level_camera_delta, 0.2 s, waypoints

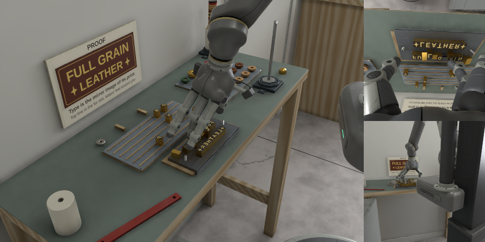R 51 570 828, -16 98 12, -59 0 -81, 121, tips 0 -72 176, 30 124 157, 0 71 178, -30 125 156. Base. Camera 631, -2 57 82, 100 3 0

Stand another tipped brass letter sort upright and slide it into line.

R506500495509499509498t500500499i500500500m500499501r500500500 B500500500
